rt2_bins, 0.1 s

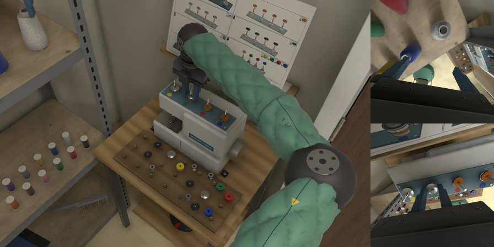R 918 -458 946, 0 0 -100, -66 -75 0, 29. L 901 -9 1260, 0 0 -100, 0 -100 0, 110. Camera 178 -373 1715, 63 -6 -78, -7 -100 2

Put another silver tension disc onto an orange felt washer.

0 128 128 127 128 128 128 203 128 128 128 128 128 128 0
